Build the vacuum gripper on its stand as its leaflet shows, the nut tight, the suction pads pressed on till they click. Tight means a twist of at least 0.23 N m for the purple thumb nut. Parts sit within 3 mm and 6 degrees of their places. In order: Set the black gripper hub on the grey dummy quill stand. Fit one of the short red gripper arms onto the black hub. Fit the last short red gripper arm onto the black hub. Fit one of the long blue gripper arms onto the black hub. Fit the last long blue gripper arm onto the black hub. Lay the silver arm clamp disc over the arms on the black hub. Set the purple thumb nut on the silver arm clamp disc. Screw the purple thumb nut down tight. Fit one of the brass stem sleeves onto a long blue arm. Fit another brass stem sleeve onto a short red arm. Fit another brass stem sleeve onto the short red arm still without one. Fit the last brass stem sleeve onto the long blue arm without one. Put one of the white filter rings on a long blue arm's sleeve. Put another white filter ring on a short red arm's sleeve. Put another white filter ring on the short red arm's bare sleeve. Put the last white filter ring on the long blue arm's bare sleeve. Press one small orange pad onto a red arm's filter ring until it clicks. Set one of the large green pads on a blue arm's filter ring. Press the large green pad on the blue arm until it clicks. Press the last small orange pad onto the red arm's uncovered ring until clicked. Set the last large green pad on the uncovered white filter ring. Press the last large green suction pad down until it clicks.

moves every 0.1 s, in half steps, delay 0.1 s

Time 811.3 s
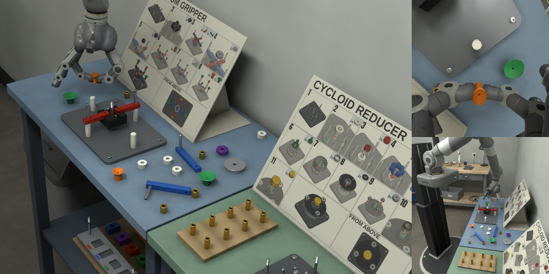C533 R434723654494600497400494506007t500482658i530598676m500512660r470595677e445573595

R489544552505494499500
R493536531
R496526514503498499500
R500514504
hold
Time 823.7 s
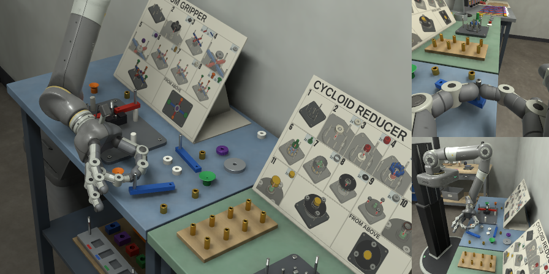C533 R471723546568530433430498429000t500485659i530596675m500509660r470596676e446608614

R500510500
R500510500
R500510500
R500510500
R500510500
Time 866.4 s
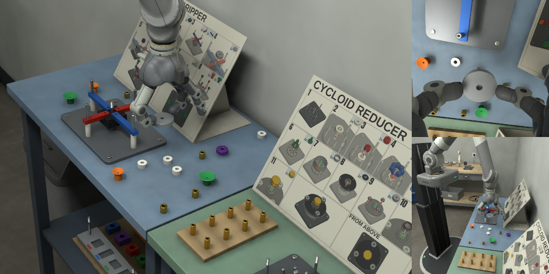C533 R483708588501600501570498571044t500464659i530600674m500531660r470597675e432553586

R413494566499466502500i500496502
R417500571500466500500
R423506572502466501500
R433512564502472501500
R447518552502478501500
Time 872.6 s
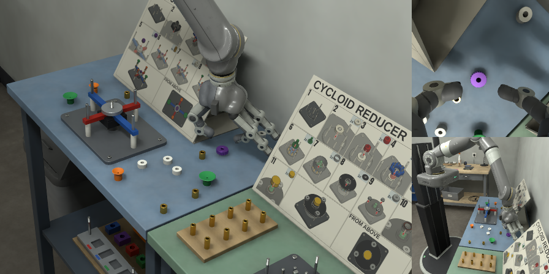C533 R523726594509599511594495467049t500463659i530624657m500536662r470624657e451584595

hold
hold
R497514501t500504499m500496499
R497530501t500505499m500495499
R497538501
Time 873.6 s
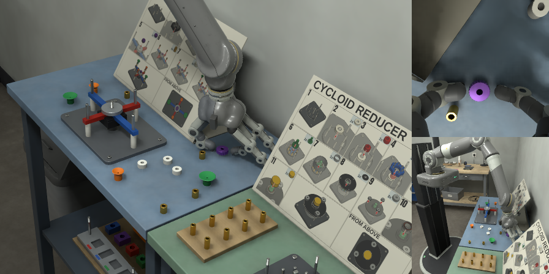C533 R523736595509599512594495467039t500468658i530624657m500530660r470624657e454591594

hold
hold
R500500500500502500500t500504500m500496500
Rt500505500m500495500
R500500500500502500500m500495500
Rt500503500m500495500
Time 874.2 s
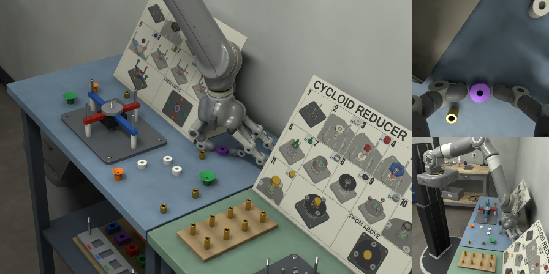C533 R523736595510599512594495466035t500470658i530624657m500528660r470624657e455591595

Rt500503500m500495500
Rt500503500m500499500
Rt500500499i500500501m500498499
Rt500501498i500497503m500494497r500495505
Rt500503497i500493506m500490495r500493506
R498496499t500504498i500493506r500493506
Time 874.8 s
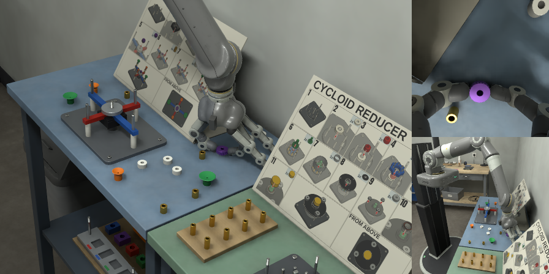C533 R523737595510599512594495465026t500473657i530624657m500523660r470624658e454591595

R496474500500498500500t500506498i500492506m500491497r500492506
R491452504i500492506r500492506
R468436511500496500500i500492506r500492506
R439432519t500506498i500492505r500492505
R422438525500496500500i500492505r500492505
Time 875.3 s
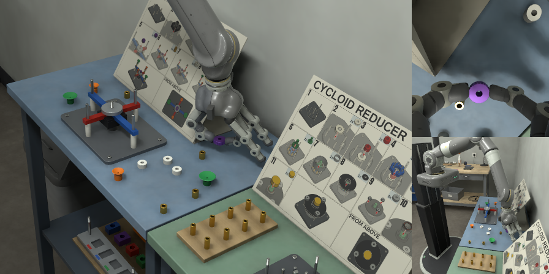C533 R520728596510599512594495467024t500473657i530612667m500521660r470612668e451582595

R412452526i500492505
R406464527499496502500i500492505r500494503e443440517
R403470528
R401476528499496502500i500496502r500496502
R401480528499496502500r500495502
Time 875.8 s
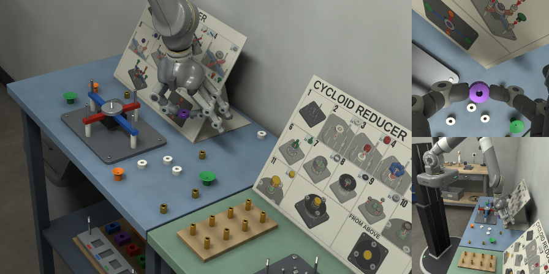C533 R498715602510599512595494470024t500473657i530601674m500521660r470602673e435563597

R401484528499496502500
R400488530499496502500i500498500r500496502
R401492528501494503500
R403494528i500497501m500491496r500498501
R415500523499496502500
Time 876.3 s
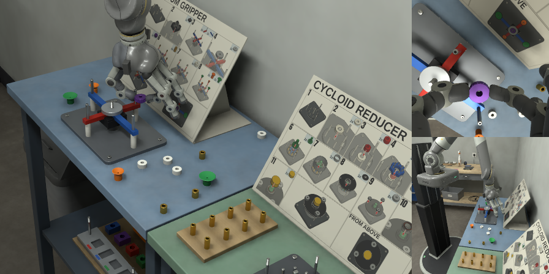C533 R468710611510599512596494474024t500473657i530597675m500521660r470596676e423551596

R430506518
R455514512
R478518505
R492512502
R497502501502498501500
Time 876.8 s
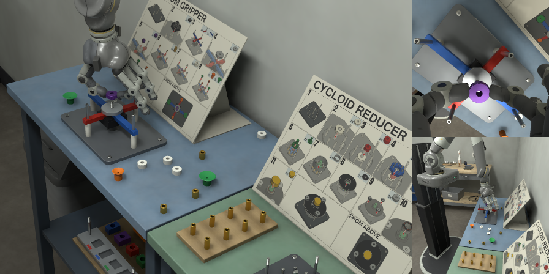C533 R452712615509599512597494475024t500473657i530595676m500521660r470594677e422549594

hold
hold
hold
hold
R499502502499500502500
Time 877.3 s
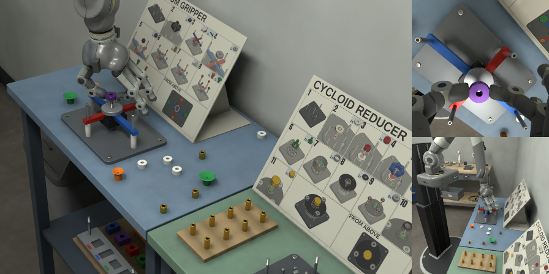C533 R452713615509599512597495476024t500473657i530595676m500521660r470594677e424549592

R498506499493500503500e463510560
R500504500489500503500e440514583
R501498505490500501500e443512571
R503498502493500500500
R504504498496500500500
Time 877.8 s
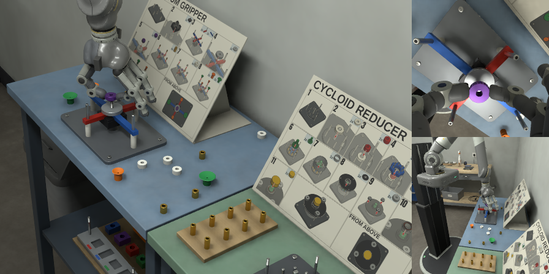C533 R452713616507600507597495476024t500473657i530595676m500521660r470594677e414551605

R501510498
R500510500
R500508500
R501508498
R500510500
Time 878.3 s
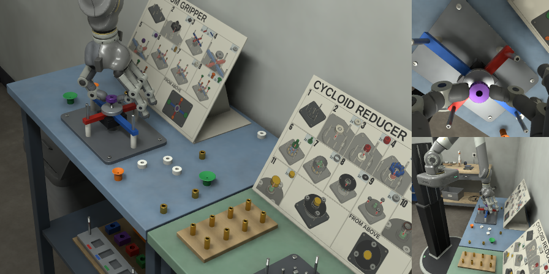C533 R452715616507600505597495476024t500473657i530595676m500521660r470594677e414553608

R500510500
R500510500
R500508500
hold
R500498500
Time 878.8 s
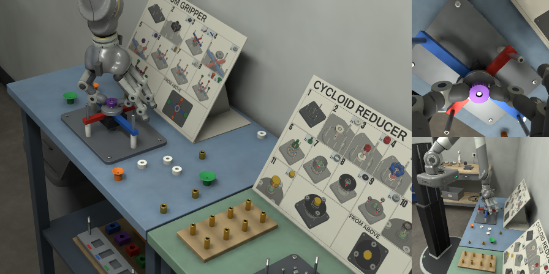C533 R452718615507600505597494476024t500474657i530595676m500521659r470594677e417555608

hold
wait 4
R502500501t500503499m500495498
R502498501t500500499m500499500
Rt500498500m500501500
Rt500497500m500503500
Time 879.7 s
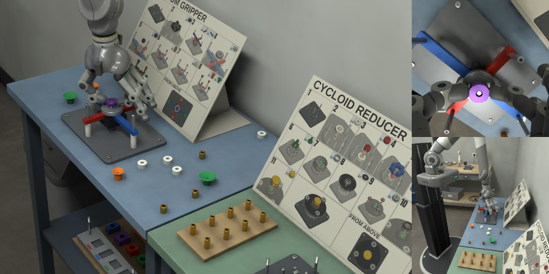C533 R452717615507600505597495476025t500473657i530595676m500521660r470594677e417554608

R500498500498500503500t500497500m500504500
R498496499497500505500t500492502i500509496m500509500r500509496
R497494501495500504500t500489507i500519490m500516509r500517491
R498492499495500504500t500483516i500519489m500517516r500523486
R499492497497500505500t500484516i500515490r500519487
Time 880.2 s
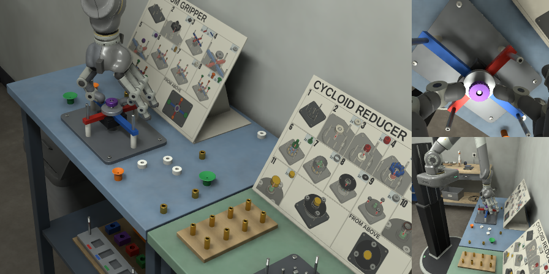C533 R452716616504600503597497477043t500465660i530604672m500531663r470603673e413555611

R499494497497500505500i500510492m500510509r500512491
R498492499497500505500i500509492r500507494
R498492499496500502500i500505496r500504496
R499496497497500501500t500501499i500503497
R498500499499500502500i500505496r500503497
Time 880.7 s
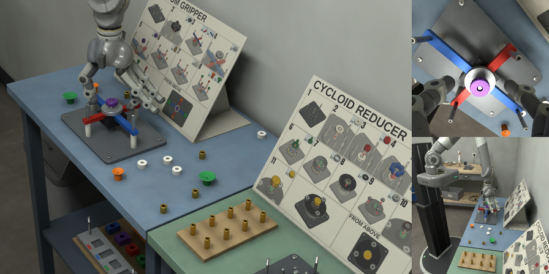C533 R452714615500600500597500477077t500448677i530619662m500548678r470622659e408556615

Rr500505496
hold
Ri500501499r500503497
R503500499
R511500490
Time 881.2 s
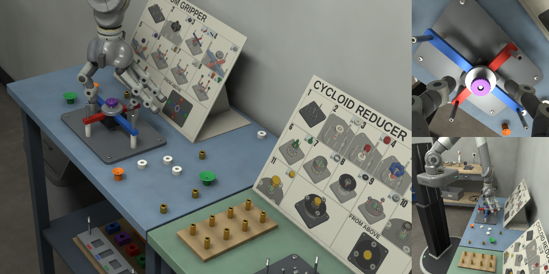C533 R451714615500600500597500477076t500449676i530624658m500549678r470625657e408556615

R521500485
R532500489
R539500501
R535500516
R527498526
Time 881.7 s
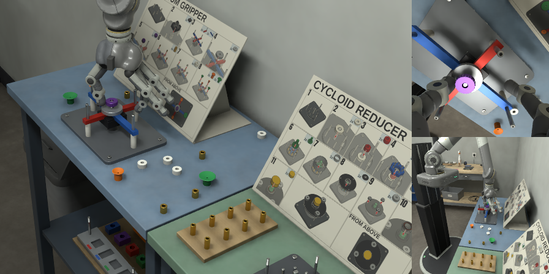C533 R458714613499600500597500477077t500448676i530624657m500549678r470625657e412558615

R531498522t500505500
R534500509t500506500
R535500493t500507500
R530500478t500508500
R519500465
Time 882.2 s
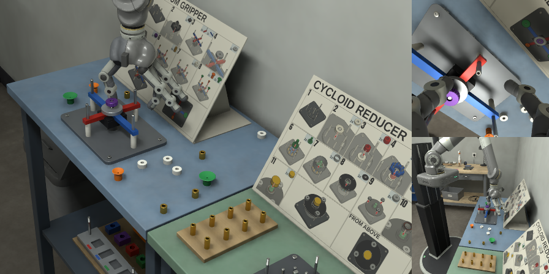C533 R465714618499600500597501476080t500445676i530624657m500549678r470625657e413561617

R505500454t500507500
R489500456
R475500464t500498501
R467502477t500495501
R464502490t500492501
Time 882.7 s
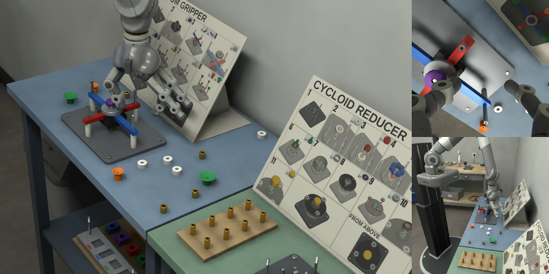C533 R467714608500600500597500476067t500458675i530624657m500549678r470625657e418559612

R463502508t500489501e482492506
R465502523t500486501e474498515
R474502538t500484501e474502519
R487500553t500484500e474506524
R507500554e479512527
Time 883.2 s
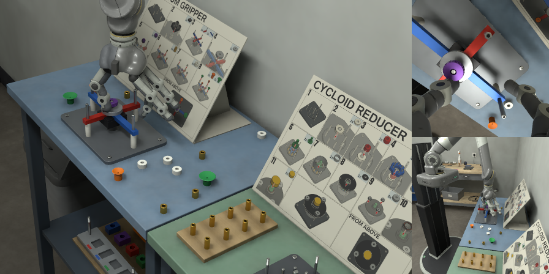C533 R459714608499600499597501478076t500450676i530624657m500549678r470625657e414557612

R520502536
R526500518t500503500
R528498508t500507500
R529500494t500508500
R530500481t500510500
